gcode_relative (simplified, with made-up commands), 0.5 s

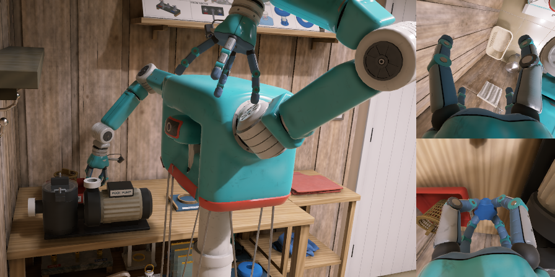R 262 -596 122, 10 -14 -99, 74 67 -1, 29, tips 0 -21 121, 22 0 121, 0 21 121, -21 0 121. L 176 329 633, 40 14 -91, -43 -84 -32, 126, tips 0 73 123, 73 0 123, 0 -73 123, -73 0 123. Base. Camera 485 1003 709, -39 -89 -23, -92 39 6

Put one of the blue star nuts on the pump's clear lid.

T1 G91 G1 X30.7 Y16.6 Z78.6 A-7.5 B8.5 C49.8 S13.9
